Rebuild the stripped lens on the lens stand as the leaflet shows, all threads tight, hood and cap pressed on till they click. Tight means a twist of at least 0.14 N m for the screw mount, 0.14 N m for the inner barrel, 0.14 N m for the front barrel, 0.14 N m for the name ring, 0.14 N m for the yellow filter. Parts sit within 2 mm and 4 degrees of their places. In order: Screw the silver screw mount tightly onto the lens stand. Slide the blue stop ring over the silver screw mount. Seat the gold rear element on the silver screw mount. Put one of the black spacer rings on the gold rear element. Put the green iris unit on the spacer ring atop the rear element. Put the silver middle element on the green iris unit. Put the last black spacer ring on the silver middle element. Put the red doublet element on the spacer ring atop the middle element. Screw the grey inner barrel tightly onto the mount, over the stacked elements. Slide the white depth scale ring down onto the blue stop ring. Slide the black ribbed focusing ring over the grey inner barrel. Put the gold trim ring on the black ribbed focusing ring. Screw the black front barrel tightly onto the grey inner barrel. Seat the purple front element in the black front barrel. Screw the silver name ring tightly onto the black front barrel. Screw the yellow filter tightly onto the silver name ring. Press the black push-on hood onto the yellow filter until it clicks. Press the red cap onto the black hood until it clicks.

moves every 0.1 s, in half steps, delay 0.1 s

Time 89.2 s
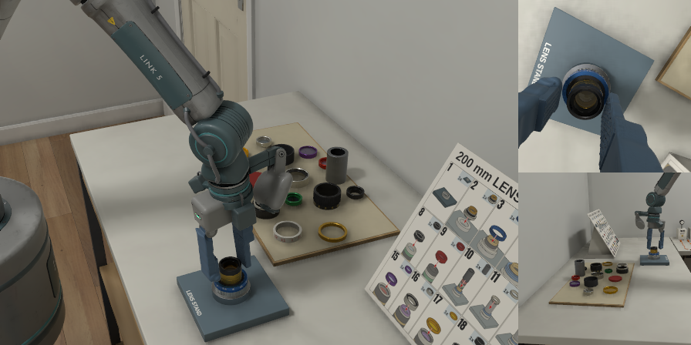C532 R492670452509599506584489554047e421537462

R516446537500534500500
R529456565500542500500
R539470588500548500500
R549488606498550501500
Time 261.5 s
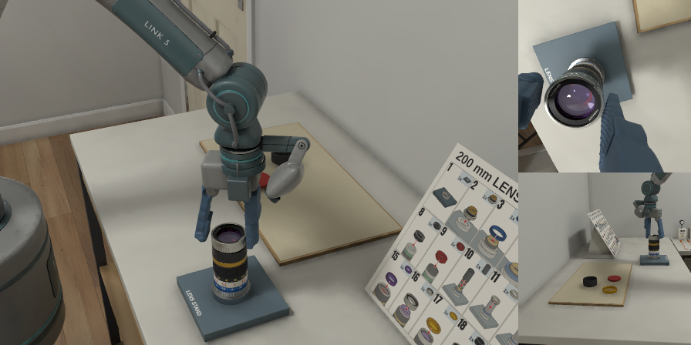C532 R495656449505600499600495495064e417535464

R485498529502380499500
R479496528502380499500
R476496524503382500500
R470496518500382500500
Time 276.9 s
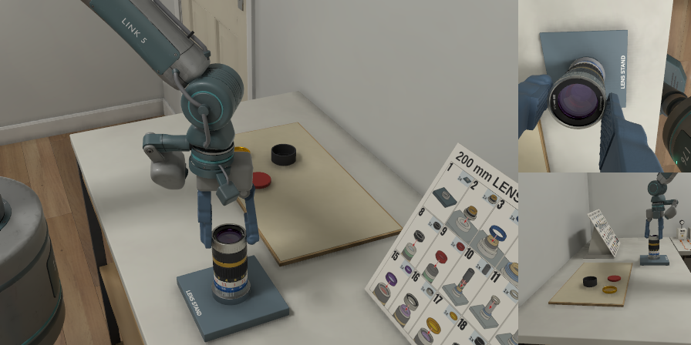C532 R480656448495600500401495490055e411532464

R496496501498500501500
hold
hold
R495498507500524500500
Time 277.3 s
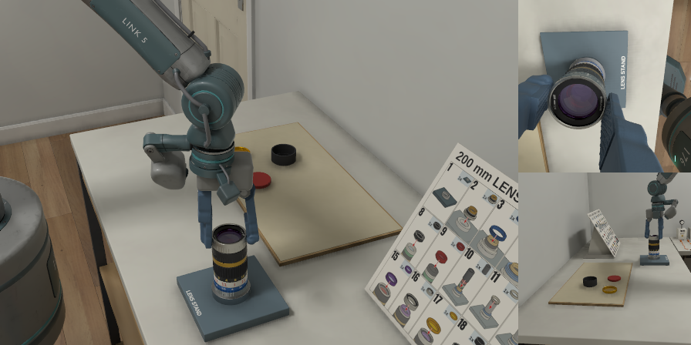C532 R480656448495600500401495490055e411532464

R498498513500550500500
R500498521498582501500
R504498526498606501500
R509498526500618500500
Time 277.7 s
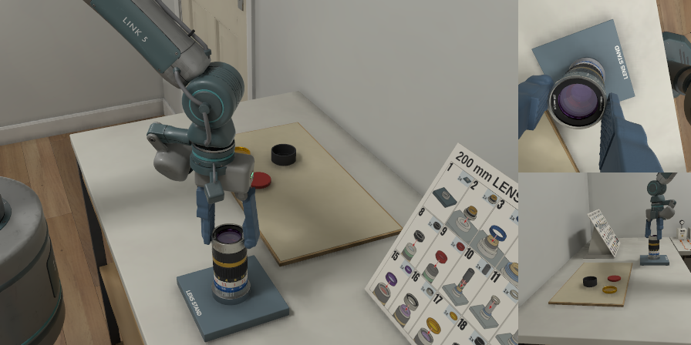C532 R480656451495600501405495530055e411531465

R515498524501620502500
R520498520500622500500
R523498515500622500500
R523498509502620499500
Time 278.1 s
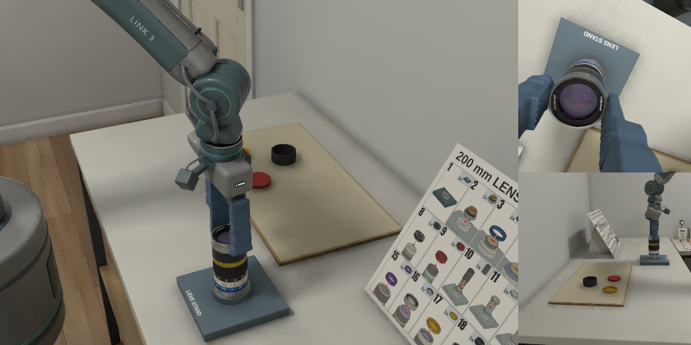C532 R484656455497600504458495591055e413532466

R524498503502620499500
R524498498500622500500
R522498492500622500500
R520498486499620498500
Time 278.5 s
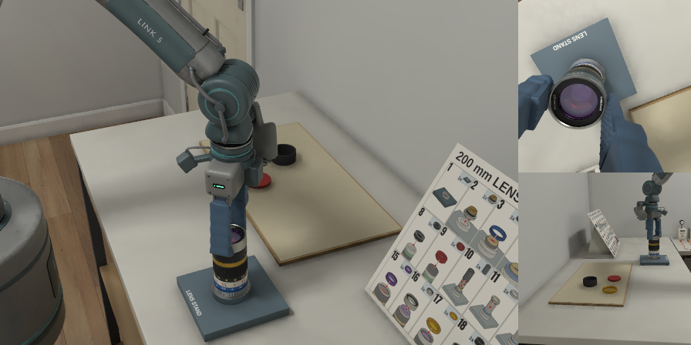C532 R490656455501600505539495592055e415533465

R516498481499620498500
R512498477498622501500
R506498476498622501500
R501498473498622501500
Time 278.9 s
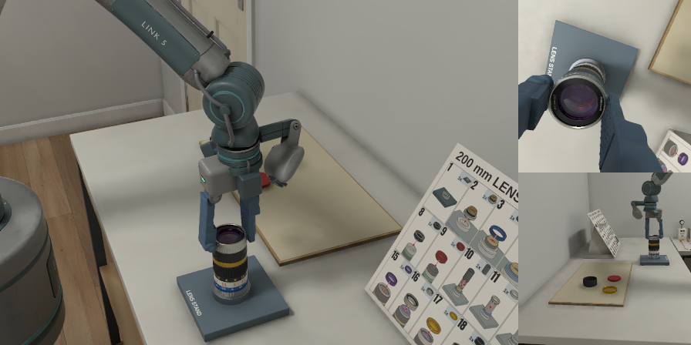C532 R494656451505600502594495533055e416534464

R493498474498620501500
R489498475498622501500
R483498477498618501500
R483498483498598501500
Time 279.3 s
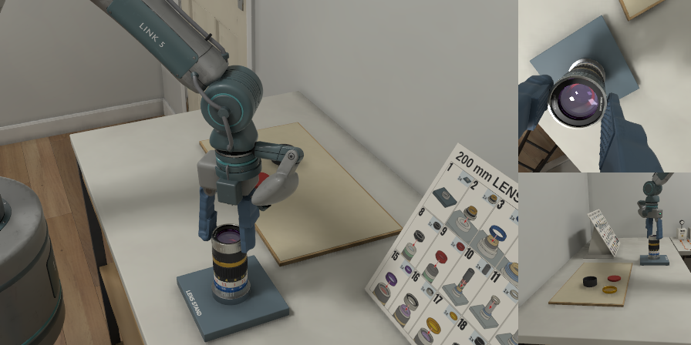C532 R493656445505600498588494452055e416534463

R484498490500574503500
R488498495500556503500
R489498496500546500500
R492498499500534500500
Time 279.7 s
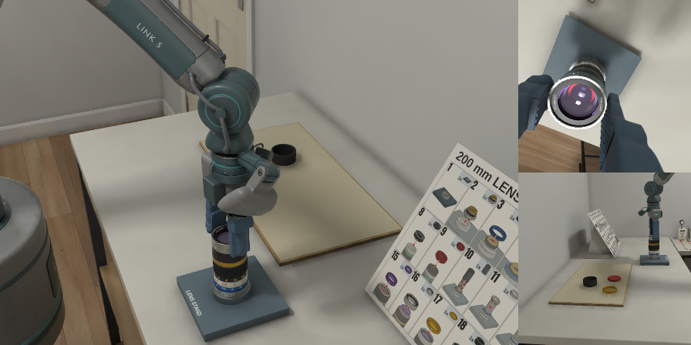C532 R491656443503600495554495416055e415534463

R493498501500522500500
R496498501500512500500
hold
hold
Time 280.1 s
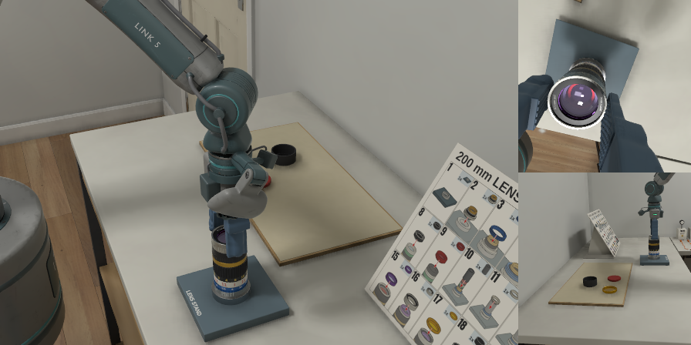C532 R490656442502600495543495410055e415534463

R498498501500502500510
hold
hold
hold
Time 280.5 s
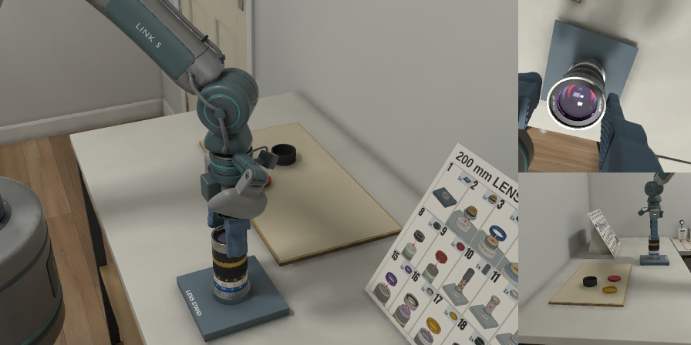C532 R490657442502600495542495409065e415534463

hold
R497494500
R497480500
R498464504500498500500
R497452521500488500500
R497452545500476500500
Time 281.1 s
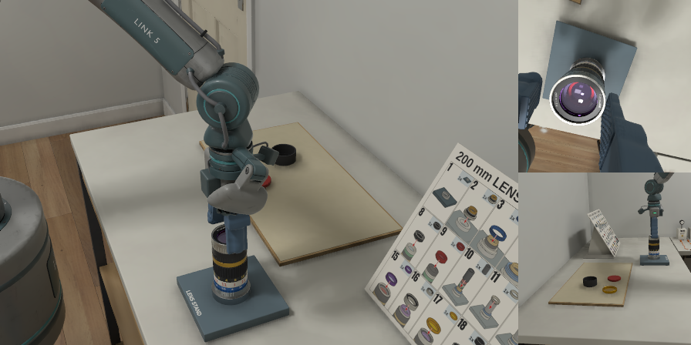C532 R490653442502600495542495409065e414533463

R498464581499462498500
R497482610499450498500
R497500629499440498500
R496510633499432498500
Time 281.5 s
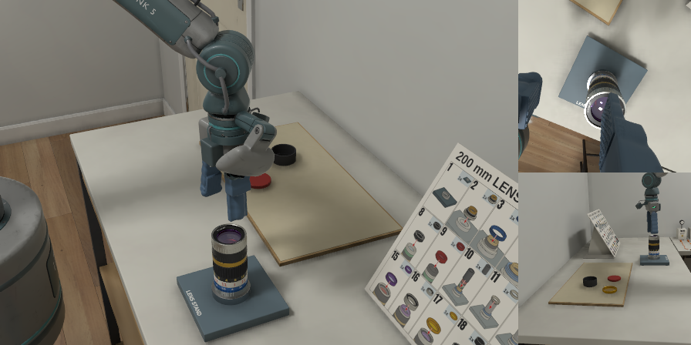C532 R490647457504600495562494422065e409530469

R495516636502428499500
R495518636502428499500
R495522636502428499500
R495526636503428497500
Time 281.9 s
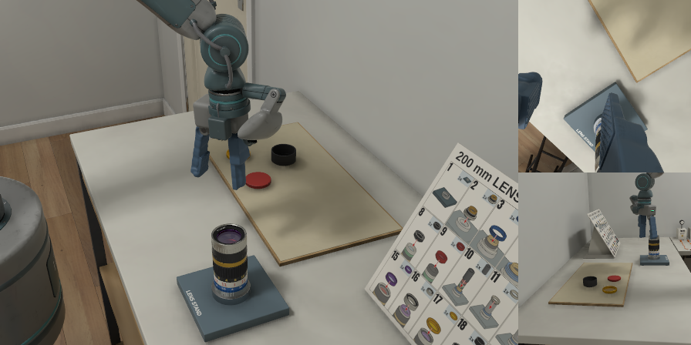C532 R489650484506600496591493460065e408530479

R495530636503428497500
R497532634503428497500
R497534634503426497500
R496534633503426497500
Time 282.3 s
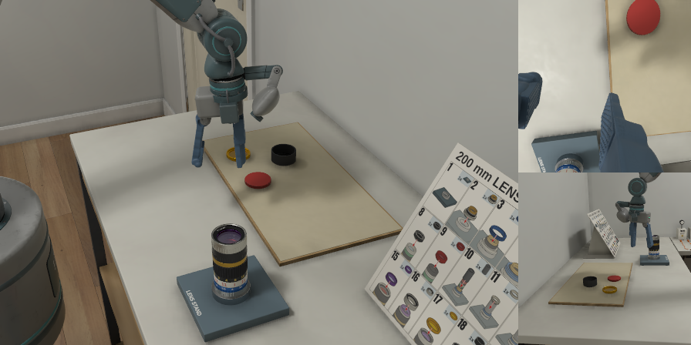C532 R488656511509600500599491509065e412532489

R496536633503428497500
R497538632504428499500
R497540632504428499500
R497542629506428498500
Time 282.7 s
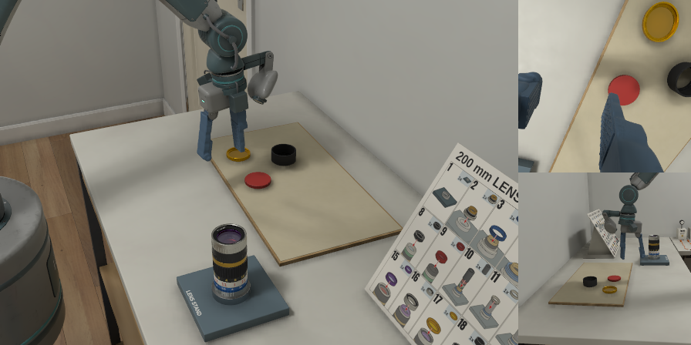C532 R487663537508600504582491556065e417538501

R496544625506428498500
R495544617504428499500
R497542600504434499500
R495540580504440499500
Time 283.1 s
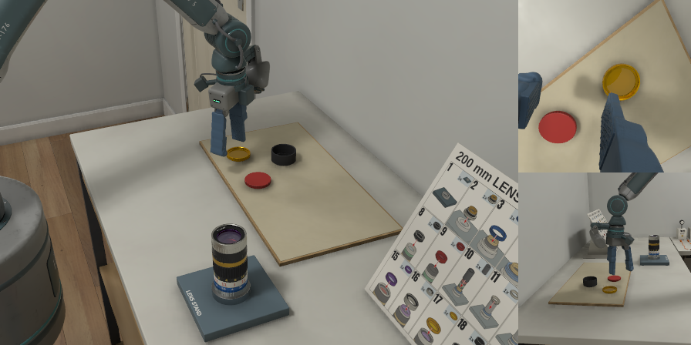C532 R486672562505599509545489589065e422547514

R499536554506454500500
R500530534504466499500
R500516516503482500500
R498504504
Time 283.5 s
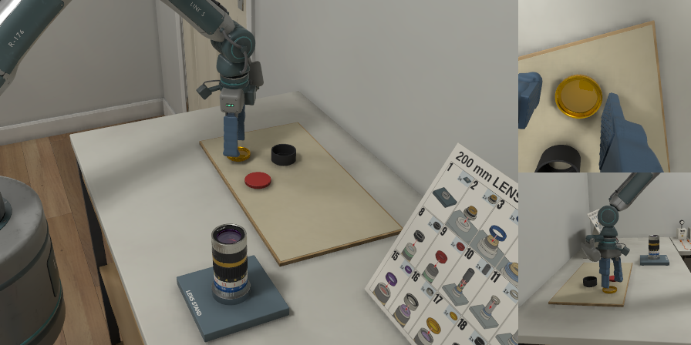C532 R486680575502599512513488598065e426556522

hold
hold
hold
hold
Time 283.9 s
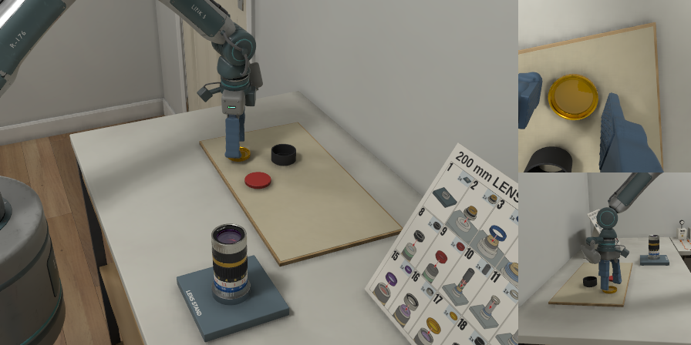C532 R486680576501599513510487599065e427556522

hold
R500496494
hold
hold
R499498498
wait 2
R500498497
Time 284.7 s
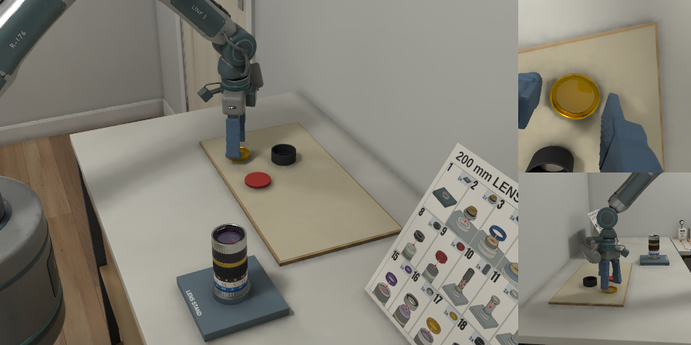C532 R486680576501599513510487599065e427556522

R505502496
R507506496
R506508498
R502508499502500499500
R500508497
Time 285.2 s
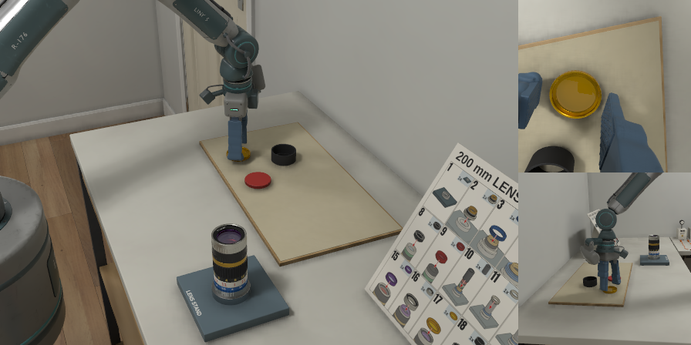C532 R487682576501599513510487599065e428557522

R497508497
R497508497
R497508497
hold
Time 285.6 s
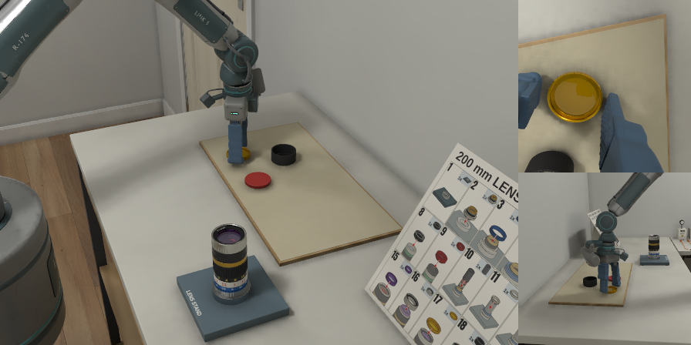C532 R487684575502599513510487599065e428558523

R499500498
R499496498500500500476
hold
hold
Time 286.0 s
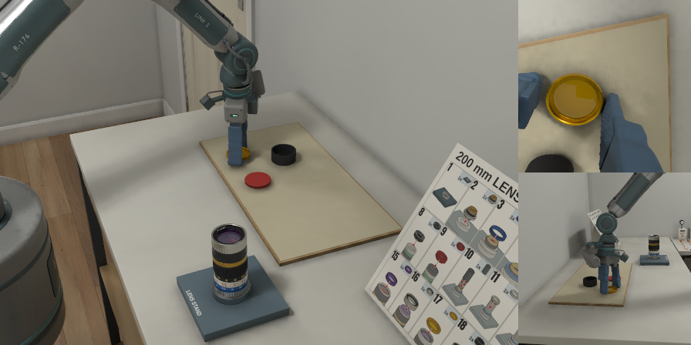C532 R487685575501599513510487599063e429559523

hold
hold
hold
R499482496500490500500
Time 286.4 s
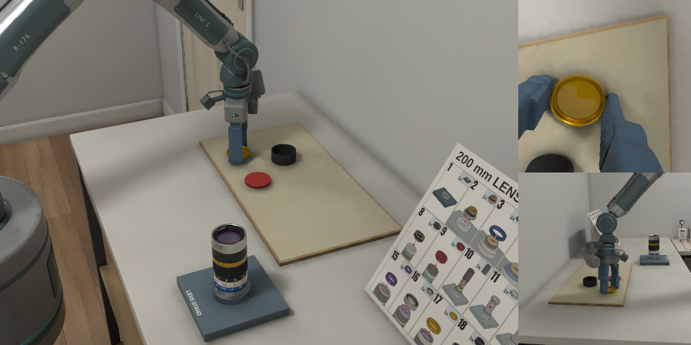C532 R487685575501599513510487599055e429559523

R498468489500478500500
R497454469500466500500
R496454443501456502500
R495450417501444502500
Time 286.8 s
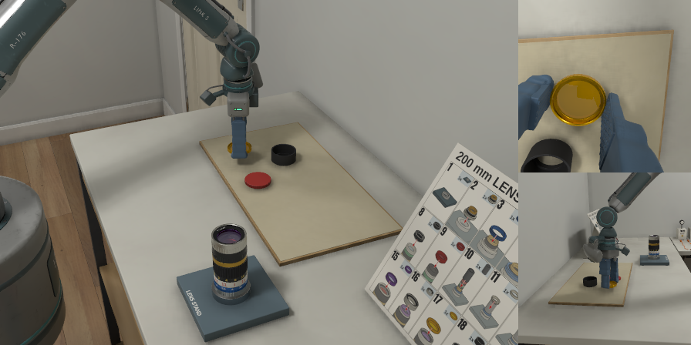C532 R487679572500599513493487599055e428556521

R494450397500438500500
R492450383500434500500
R492452377498434501500
R493456375498434501500
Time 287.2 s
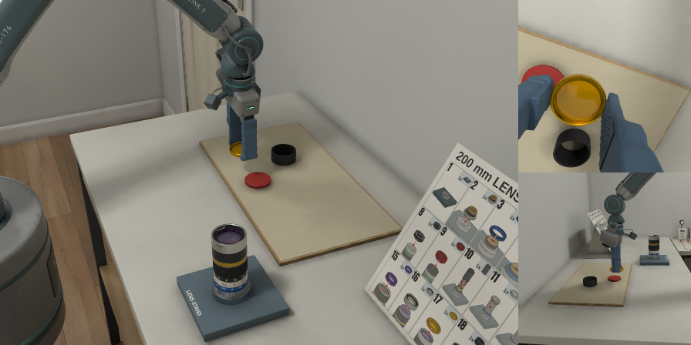C532 R486669551494599513452486587055e425547509

R491458373498434501500
R491460370498434501500
R491462370498434501500
R494464370497434500500
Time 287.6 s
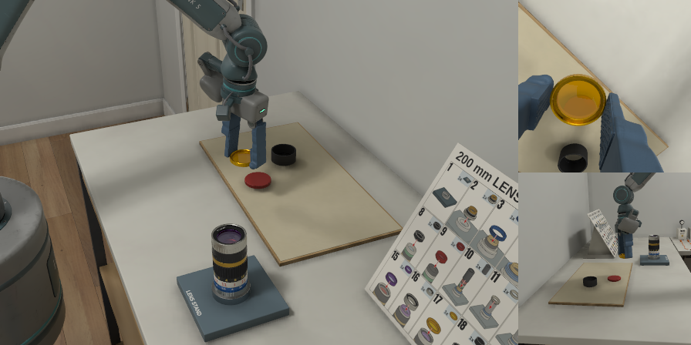C532 R485661526489599509419486556055e422540496

R493464369497434500500
R491466370497434500500
R491468370497434500500
R493468369497434500500
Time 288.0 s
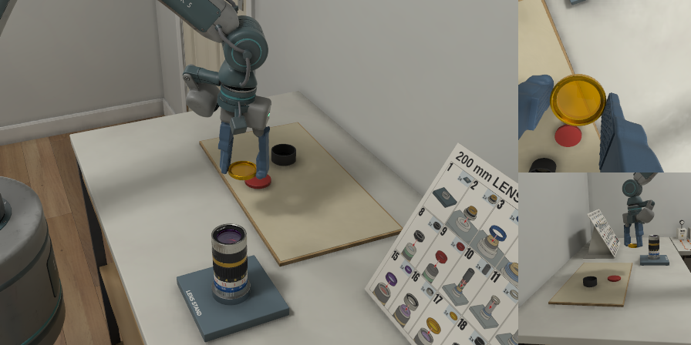C532 R484655500487599503402487514055e418535485

R494470368497434500500
R494472368497434500500
R493474369497434500500
R494478373497434500500
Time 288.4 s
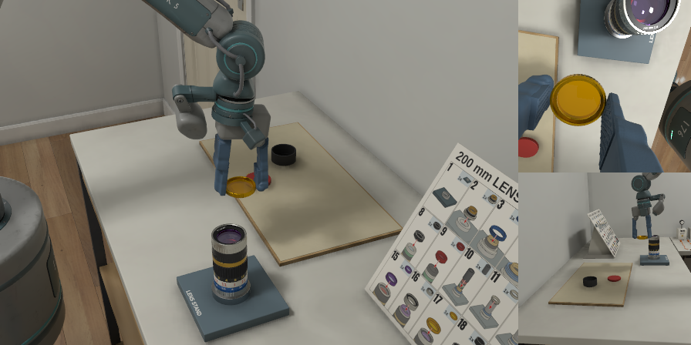C532 R484650474488599497406487469055e414532476

R494482379497434500500
R497488395497438500500
R497494413497446500500
R499504438497458500500
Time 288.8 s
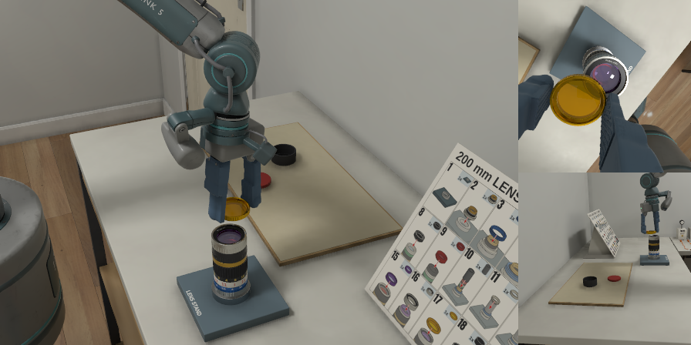C532 R483647451490599492428487432055e411531468

R498510457499470498500
R497508479499484498500
hold
hold
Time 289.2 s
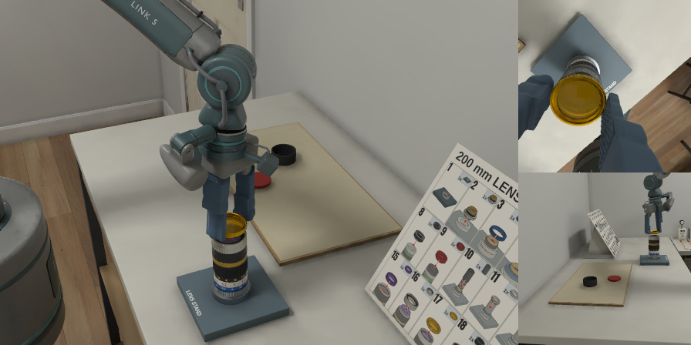C532 R483649443492599490441487420055e411531465

hold
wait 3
R495496504
hold
hold
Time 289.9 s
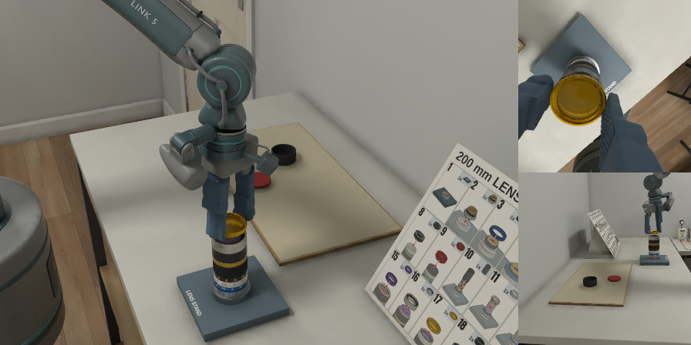C532 R483648443492599490441487420055e411531465

hold
R498500501
R498502501
R496506501
R496508501
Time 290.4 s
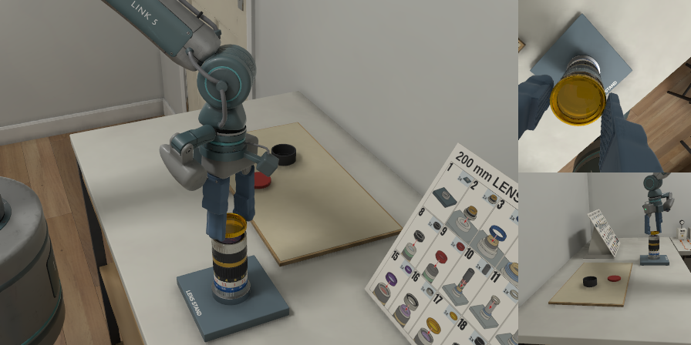C532 R483649443492599490441487420055e411531465

R496510501
R498510501
R498508501
R498504501
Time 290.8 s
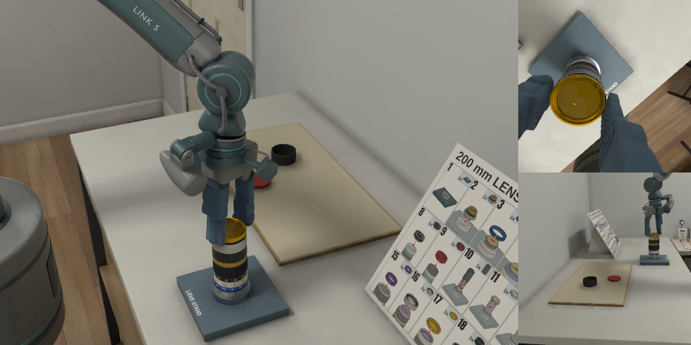C532 R483651443492599490441487420055e412532465

R498496501
hold
hold
hold
hold
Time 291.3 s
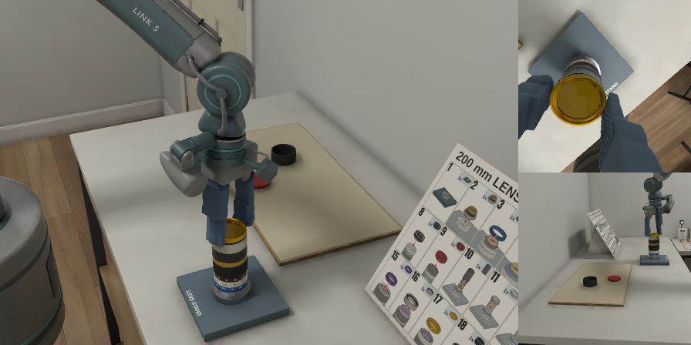C532 R483651443492599490441487420055e412532465

R494498505500524500500
R488498510500550500500
R483496517498584501500
R484496524498606501500
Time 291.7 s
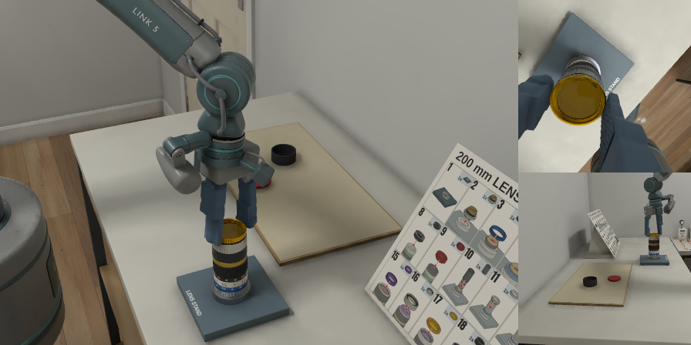C532 R482651444490599492425487435055e412532465

R487496527498618501500
R492498531500622500500
R499496530501622502500
R505496530501620502500
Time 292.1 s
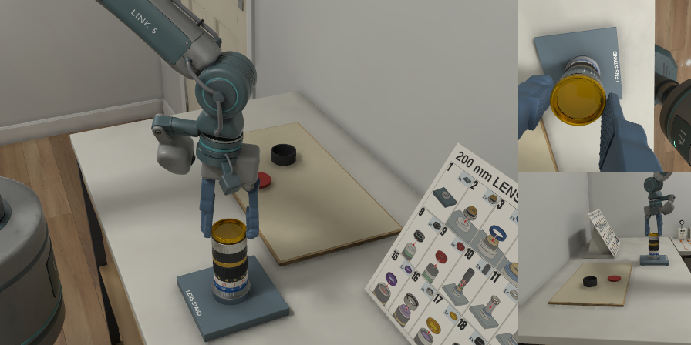C532 R480652450488599501401488511055e412532465

R511496528501620502500
R515496524501622502500
R520498520501622502500
R523498515501620502500
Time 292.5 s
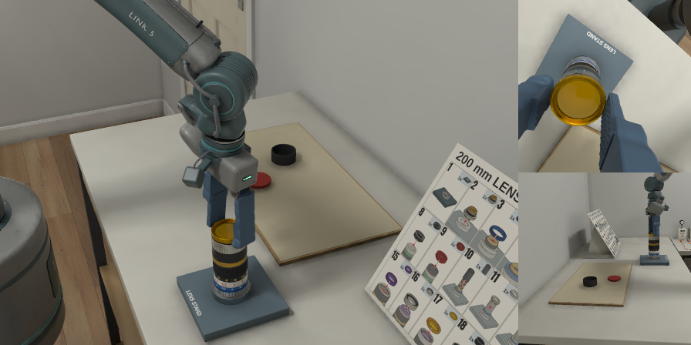C532 R483652455493599510443487581055e412532464

R525498508500620500500
R525498502500622500500
R526498496500622500500
R523498490500622500500
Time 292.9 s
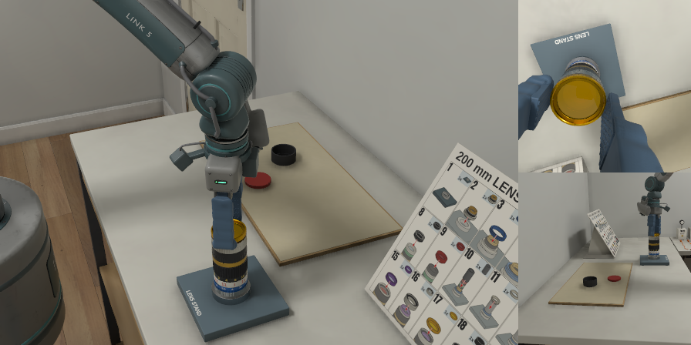C532 R489652456502599512523487597055e412532464

R521498485499622498500
R517498480499622498500
R512498477499620498500
R506498474497620500500
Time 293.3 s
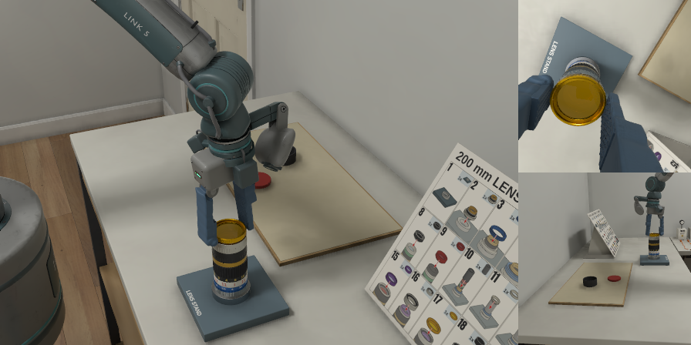C532 R493652452511599507587487547055e411531464

R499498472498622501500
R492498472498622501500
R488498474498622501500
R482498476497622503500
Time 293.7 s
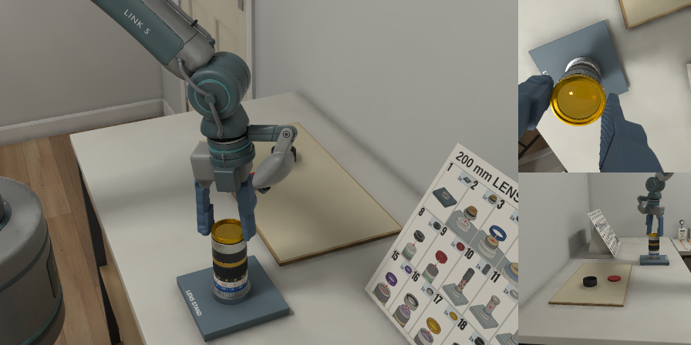C532 R494652447513599496593487466055e411531465

R477498480497622503500
R474496485498618501500
R475496492500598503500
R480494496500572503500
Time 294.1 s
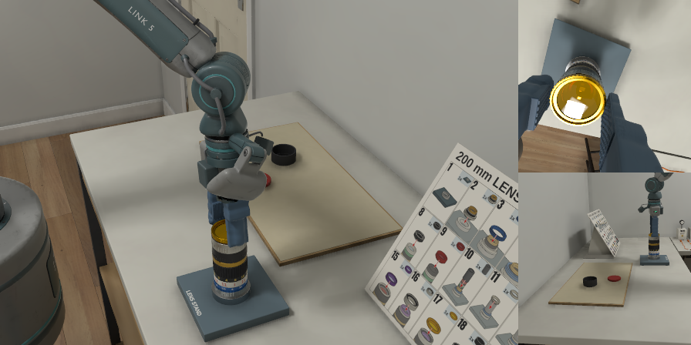C532 R490652442506599488538487408055e411531465

R487494500500540503500
hold
hold
hold
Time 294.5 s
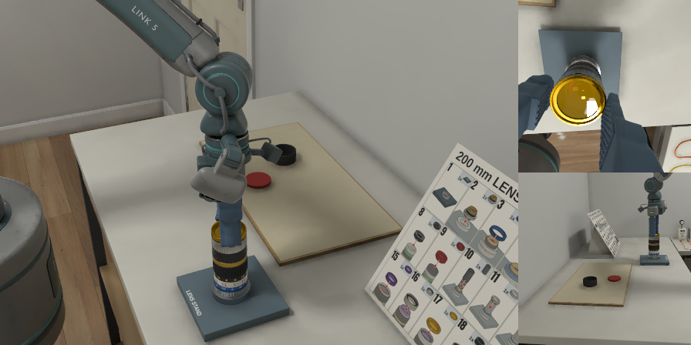C532 R488652442501599487514487402055e412532465

R496496501500500500500
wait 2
R498496501
R498496501500498500510
R498496501500498500508
R497494503
